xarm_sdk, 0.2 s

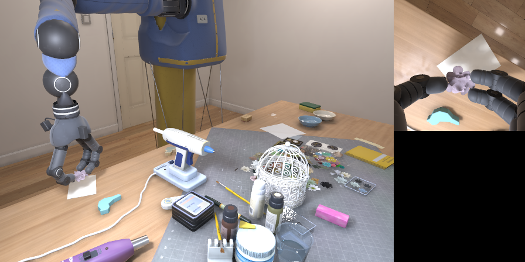R 552 -961 800, 0 0 -100, -43 90 0, 30, tips 0 -28 159, 15 25 160, -15 24 160. Camera 1229 -1184 1205, -65 66 -39, 71 70 1
arm.set_servo_cartesian([552.1, -961.2, 800.4, 179.9, -0.1, -154.8])
arm.set_gripper_position(167)
arm.move_thumb(0.0, -28.3, 158.8)
arm.move_index(15.2, 24.5, 160.0)
arm.move_middle(-15.2, 23.7, 160.2)

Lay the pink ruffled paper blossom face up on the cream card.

arm.set_servo_cartesian([542.5, -955.4, 782.2, 179.9, -0.2, -154.8])
arm.set_gripper_position(86)
arm.move_thumb(0.0, -25.9, 157.7)
arm.move_index(15.2, 22.8, 159.3)
arm.move_middle(-15.2, 22.4, 159.4)
